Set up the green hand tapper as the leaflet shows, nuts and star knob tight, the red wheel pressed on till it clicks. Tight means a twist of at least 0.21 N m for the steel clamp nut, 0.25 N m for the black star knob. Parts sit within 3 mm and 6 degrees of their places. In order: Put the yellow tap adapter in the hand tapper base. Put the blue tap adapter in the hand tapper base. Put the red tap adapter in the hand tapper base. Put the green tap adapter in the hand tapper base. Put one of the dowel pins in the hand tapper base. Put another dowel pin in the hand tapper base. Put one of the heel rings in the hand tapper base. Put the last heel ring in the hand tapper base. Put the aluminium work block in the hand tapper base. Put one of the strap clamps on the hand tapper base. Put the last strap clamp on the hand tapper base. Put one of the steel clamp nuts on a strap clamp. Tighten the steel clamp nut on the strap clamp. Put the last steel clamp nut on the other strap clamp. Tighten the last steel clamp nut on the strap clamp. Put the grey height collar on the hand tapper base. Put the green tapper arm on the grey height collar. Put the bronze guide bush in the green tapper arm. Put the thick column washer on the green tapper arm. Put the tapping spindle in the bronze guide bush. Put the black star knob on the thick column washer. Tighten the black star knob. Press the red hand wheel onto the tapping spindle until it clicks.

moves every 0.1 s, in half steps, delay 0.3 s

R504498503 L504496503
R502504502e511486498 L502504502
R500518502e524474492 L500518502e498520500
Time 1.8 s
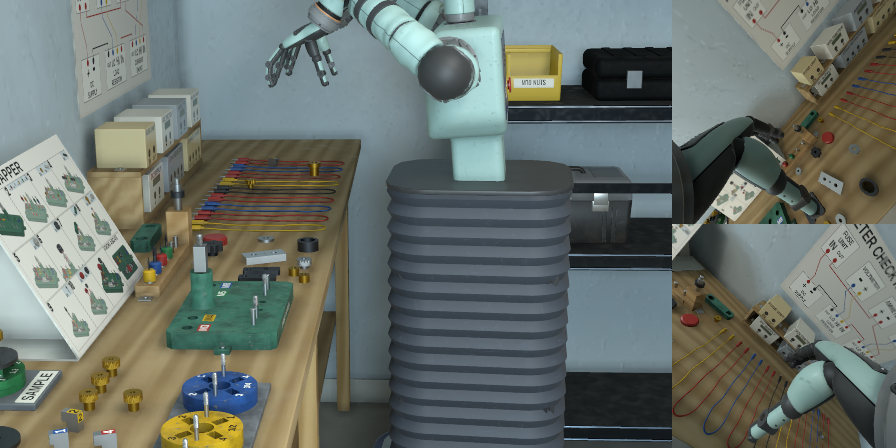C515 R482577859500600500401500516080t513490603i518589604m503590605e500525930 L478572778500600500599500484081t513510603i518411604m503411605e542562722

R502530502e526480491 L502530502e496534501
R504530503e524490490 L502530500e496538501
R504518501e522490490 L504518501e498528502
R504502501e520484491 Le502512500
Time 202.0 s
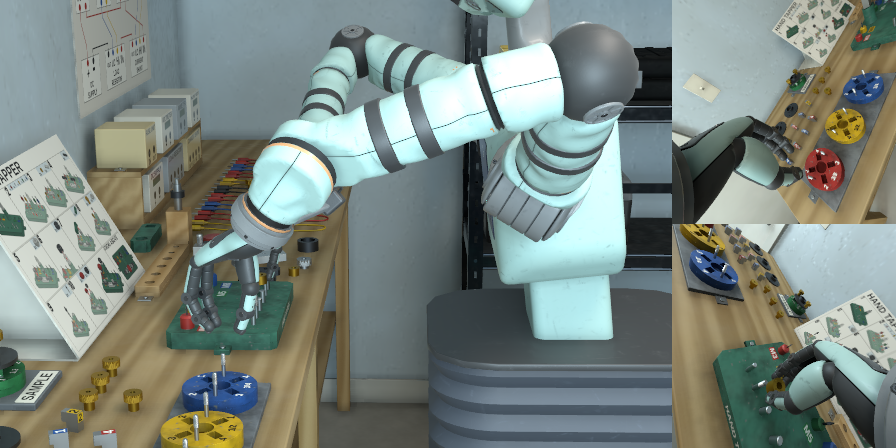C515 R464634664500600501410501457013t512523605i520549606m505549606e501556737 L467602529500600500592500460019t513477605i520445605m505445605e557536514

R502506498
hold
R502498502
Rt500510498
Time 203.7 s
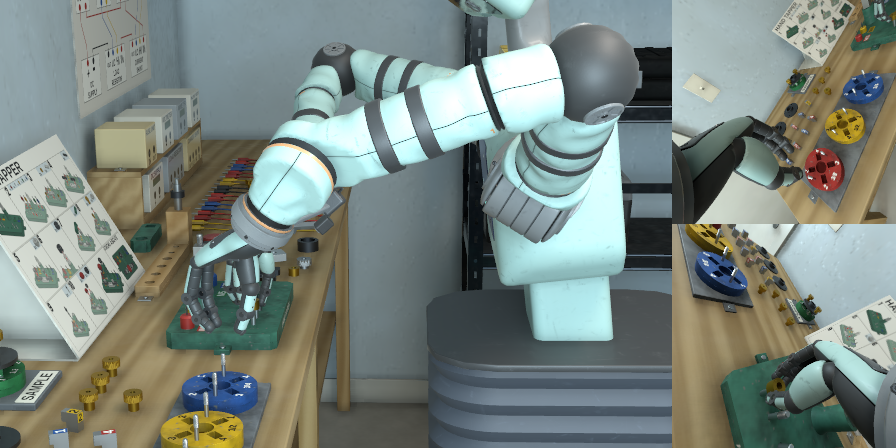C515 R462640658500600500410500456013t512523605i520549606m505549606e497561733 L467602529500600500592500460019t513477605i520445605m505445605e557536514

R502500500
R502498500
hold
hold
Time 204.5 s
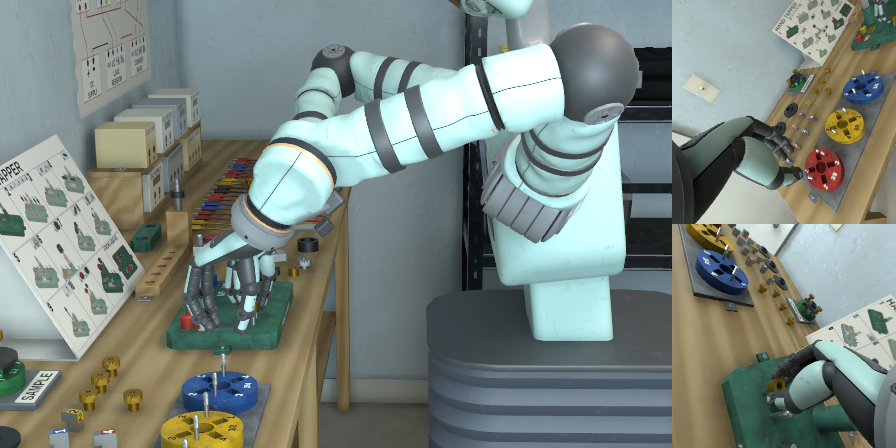C515 R462642658500600500410500456013t512523605i520549606m505549606e497562733 L467602529500600500592500460019t513477605i520445605m505445605e557536514

R502512502
R504508501
hold
hold
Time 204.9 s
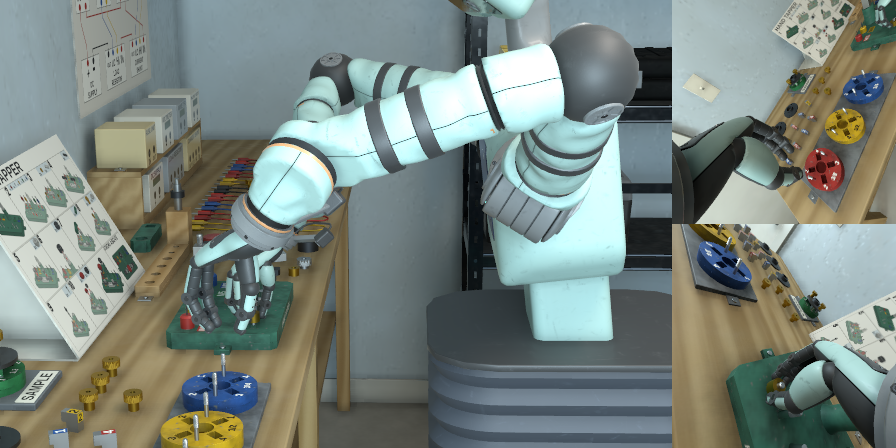C515 R462646658500600500410500456013t512523605i520549606m505549606e496566733 L467602529500600500592500460019t513477605i520445605m505445605e557536514

hold
Rt500505499i500498499m500497499
Rt500499500i500499500m500499500
Ri500501500m500501500
Rt500498500i500502500m500502500
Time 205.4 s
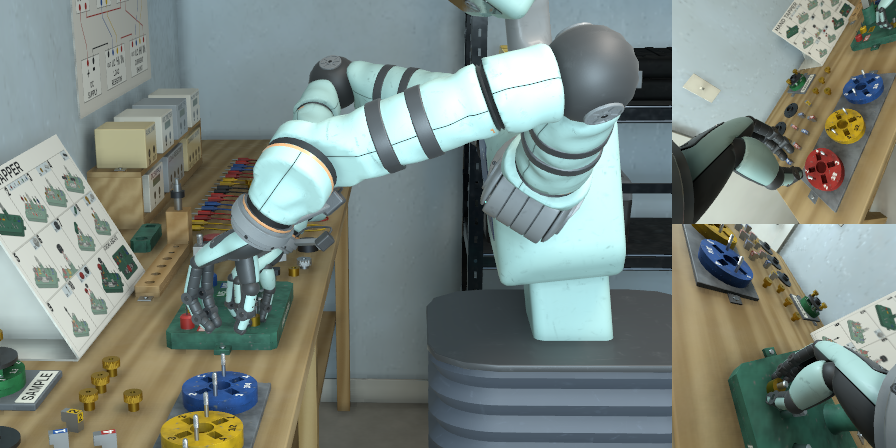C515 R463647658500600500410500456013t511523605i520549606m505549606e496566733 L467602529500600500592500460019t513477605i520445605m505445605e557536514

Rt500498500i500503500m500503500
Rt500497500i500503500m500503500
Rt501494500i500510500m500512500
Rt501497499m500510499
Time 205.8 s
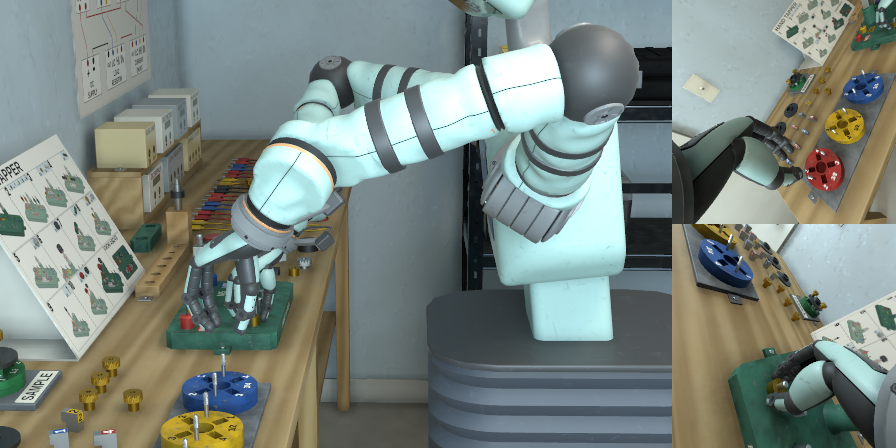C515 R463647658500600500410500456017t511521605i520551606m505551606e496566733 L467602529500600500592500460019t513477605i520445605m505445605e557536514

Rt501499499m500507499
Ri500502500
Rt501501500
hold
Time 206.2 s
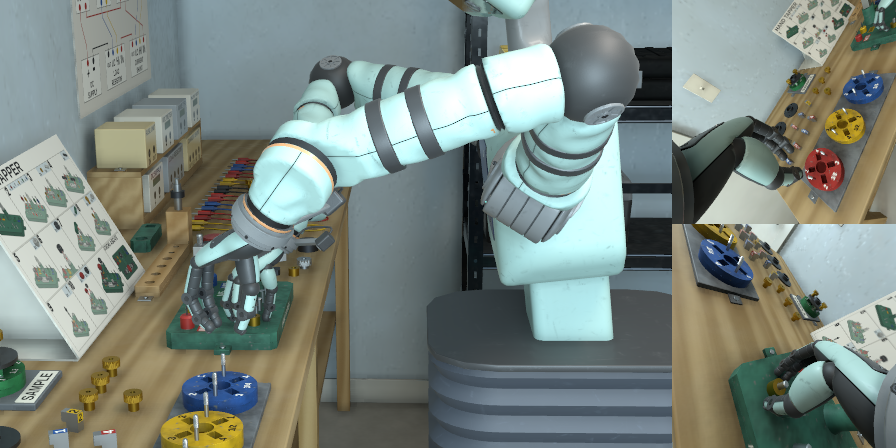C515 R463647658500600500410500456030t512517604i520560606m505561605e496566733 L467602529500600500592500460019t513477605i520445605m505445605e557536514

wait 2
R502484502t500499500i500502500m500501500
R502470502
R504458511500502502500e509466504
R505450525500508500500
R511452553500512500500
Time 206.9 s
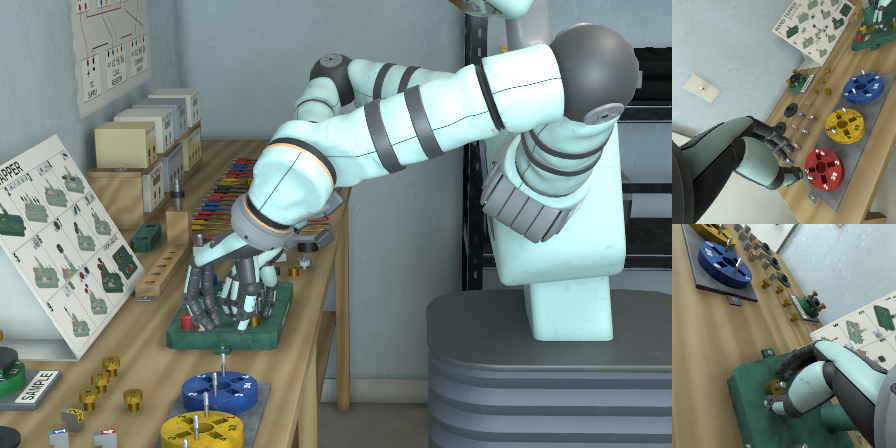C515 R463645658500600500410500456030t513518604i520561606m505561605e496566733 L467602529500600500592500460019t513477605i520445605m505445605e557536514

R513462582500514500500
R517476597500516500500
R517486603500518500500
R517492605500518498500e573486554
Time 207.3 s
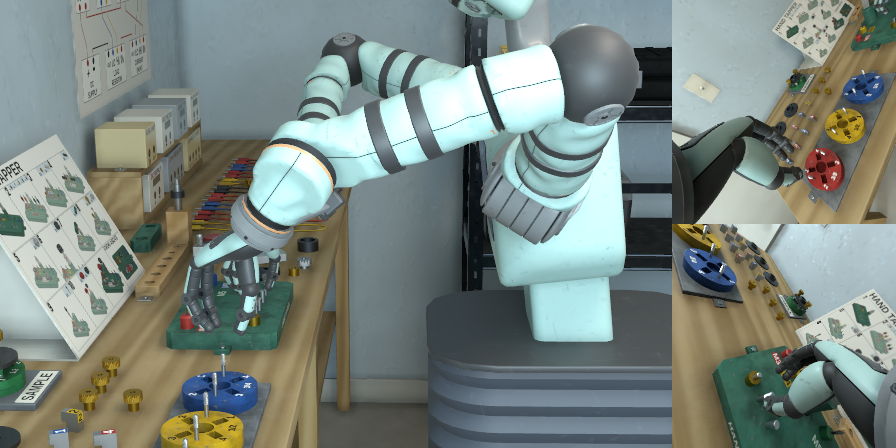C515 R464634669499600500407499463032t513517604i520562606m505562605e505556742 L467602529500600500592500460019t513477605i520445605m505445605e557536514

R517496603502516498500
R519498603502516500500
R519498603500518500500
R517496603500518498500
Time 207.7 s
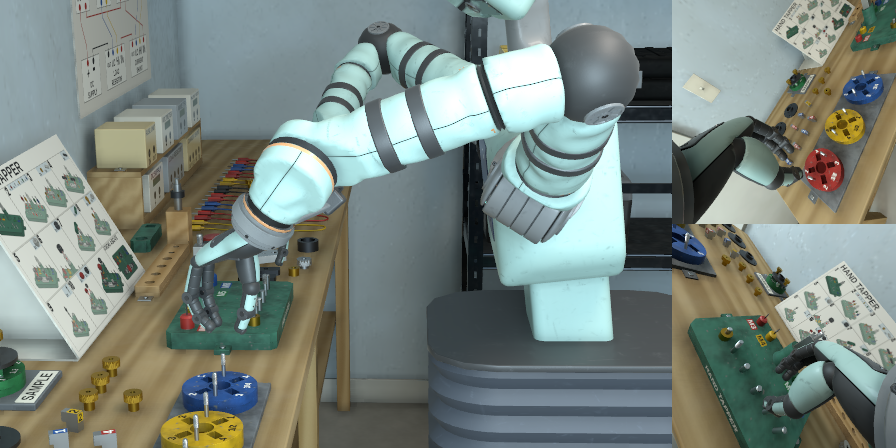C515 R467632692499600500403499476032t513517604i520562606m505562605e522554756 L467602529500600500592500460019t513477605i520445605m505445605e557536514

R517496603502516498500
R517500603502516500500
R516502601500518500500
R515510594500516500500
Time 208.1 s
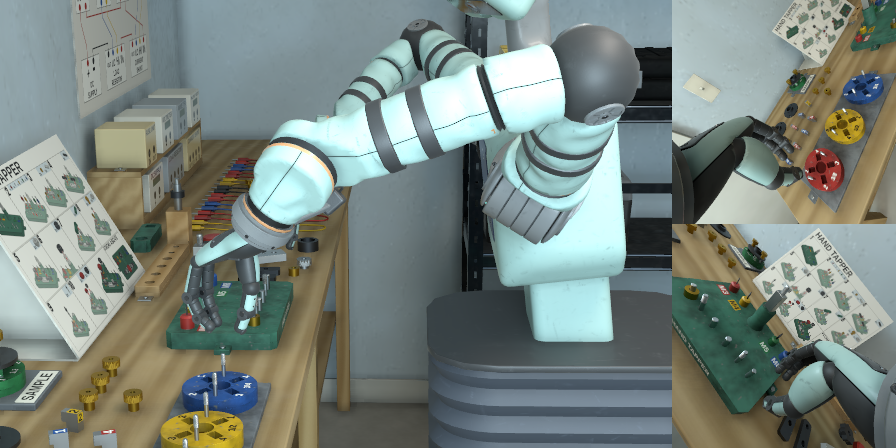C515 R470632715500600500401500488032t513517604i520562606m505562605e541554765 L467602529500600500592500460019t513477605i520445605m505445605e557536514

R515522584500514500500
R513532563502512500500
R509536538502510498500
R505530519e484500499
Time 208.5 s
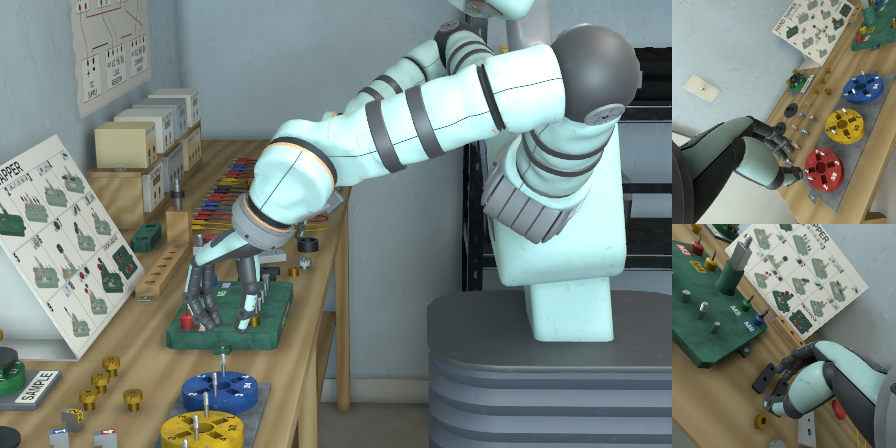C515 R473635736500600499400500501032t513517604i520562606m505562605e554556768 L467602529500600500592500460019t513477605i520445605m505445605e557536514

R501520506500502500500
R502508500
hold
hold
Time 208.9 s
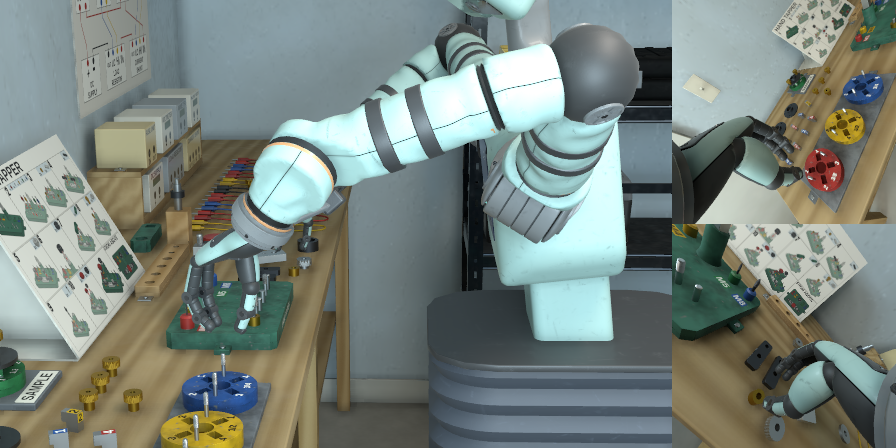C515 R473642742500600500400500505032t513517604i520562606m505562605e552556768 L467602529500600500592500460019t513477605i520445605m505445605e557536514

hold
hold
hold
hold
R502498500500496500500
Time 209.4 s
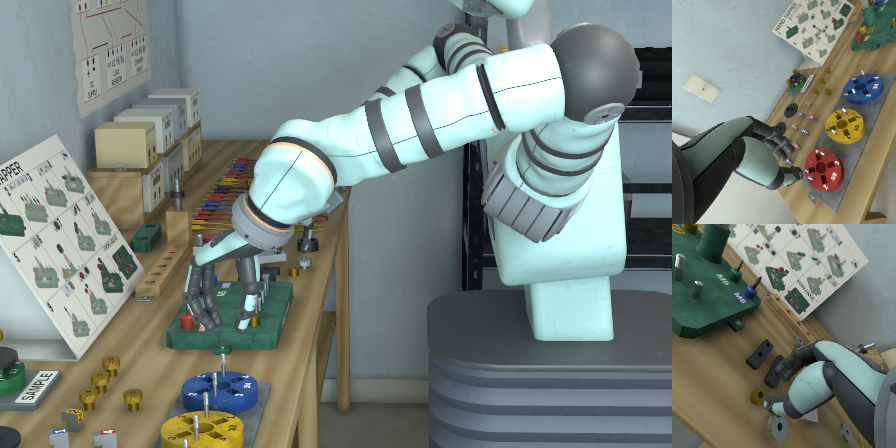C515 R474643742500600500400500505032t513517604i520562606m505562605e552556768 L467602529500600500592500460019t513477605i520445605m505445605e557536514

R502500500500490502500
R504502501502480502500
R504504501500474500500
R504504501500468498500
R506506501500464500500
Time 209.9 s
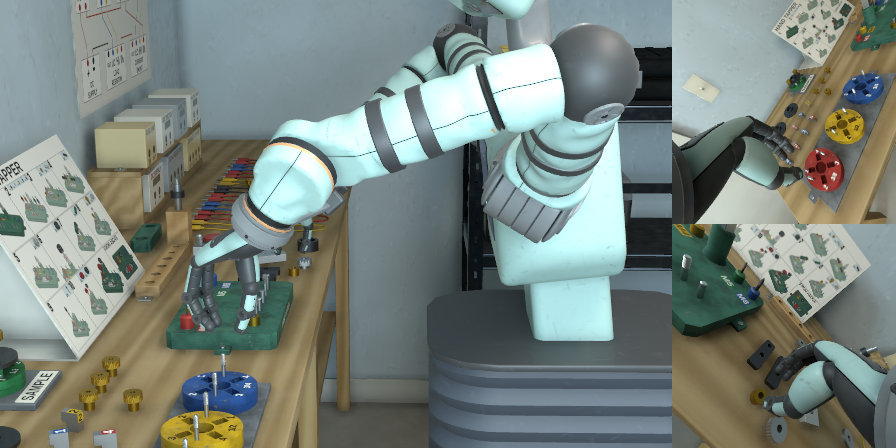C515 R474643742499600500400499497032t513517604i520562606m505562605e552557768 L467602529500600500592500460019t513477605i520445605m505445605e557536514

R504506501500464500500
R502506502500462500500e491510502
R502506502500462500500
R504508501500462500500
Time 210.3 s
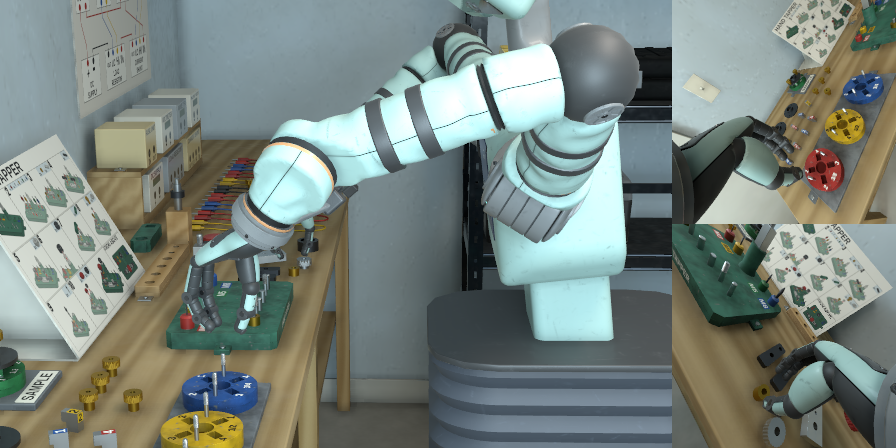C515 R475645742500600500404500471032t513517604i520562606m505562605e551556767 L467602529500600500592500460019t513477605i520445605m505445605e557536514

R502508498500462500500
R502506498500464500500
R502504498500466502500
R502504498500472502500
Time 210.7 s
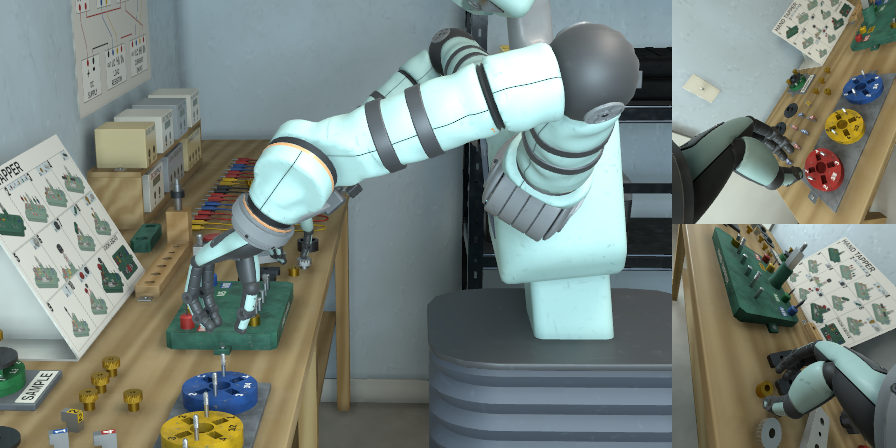C515 R475648742500600500416501445032t513517604i520562606m505562605e549559768 L467602530500600500592500460019t513477605i520445605m505445605e557536514

R502510498500482500500
R502514500500490500500
R502516500
R502514500
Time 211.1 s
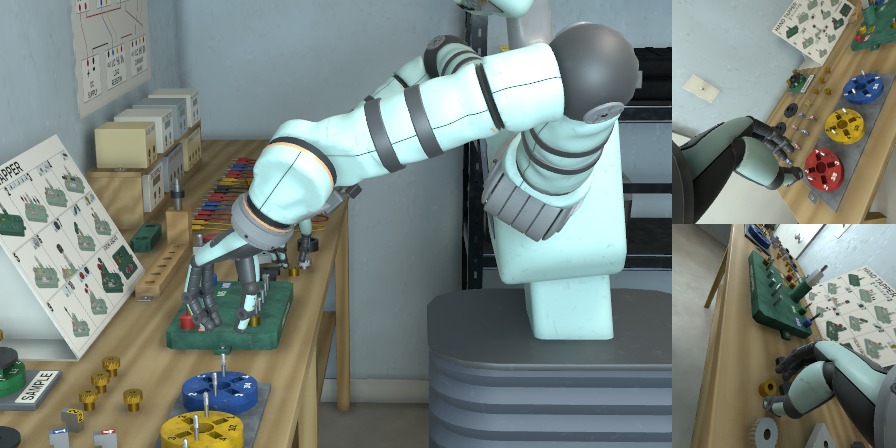C515 R475650742500600500430500429032t513517604i520562606m505562605e547562768 L467602530500600500592500460019t513477605i520445605m505445605e557536514

R502506500
hold
R502498498
hold
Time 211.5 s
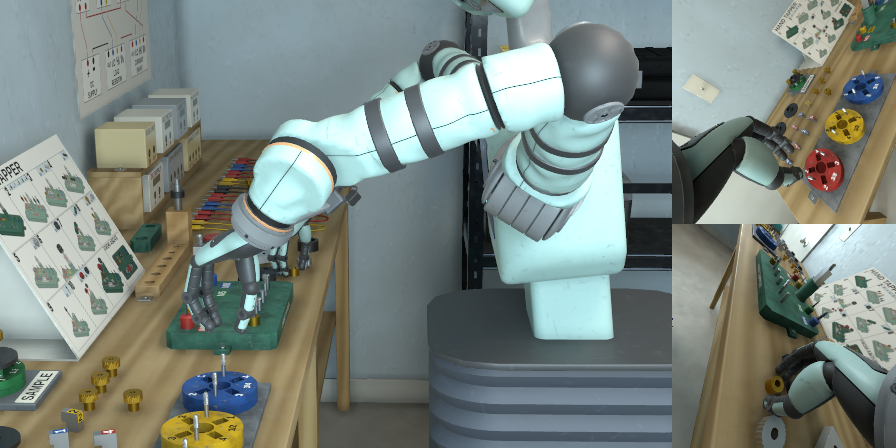C515 R475653742500600500431500428032t513517604i520562606m505562605e546564768 L467602530500600500592500460019t513477605i520445605m505445605e557536514

hold
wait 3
R504496499
hold
hold
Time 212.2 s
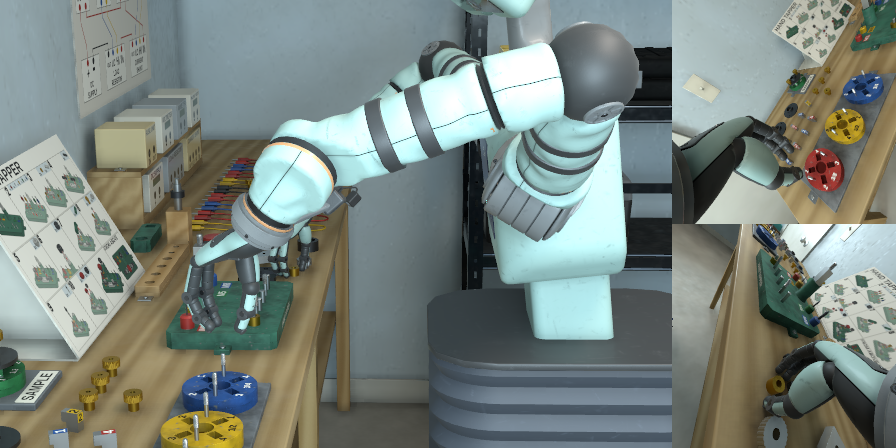C515 R475653742500600500431500428032t513517604i520562606m505562605e546564768 L467602529500600500592500460019t513477605i520445605m505445605e557536514

hold
Rt500505500i500494500m500495500
hold
Ri500493499
Rt500504500i500493499m500495500
Rt500504500i500494500m500495500
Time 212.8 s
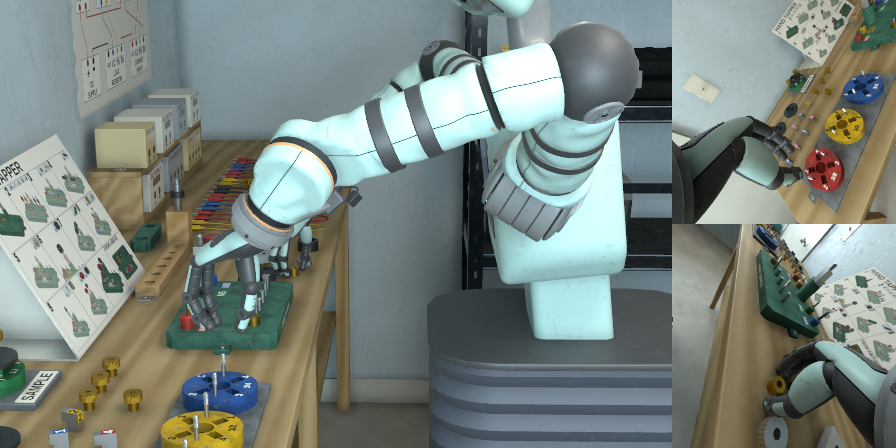C515 R475653742500600500431500428028t513519604i520559606m505560605e546564768 L467602529500600500592500460019t513477605i520445605m505445605e557536514

Rt500504500
R502498500t500504500i500496500m500495500
Rt500499500i500501500m500495500
Rm500495500
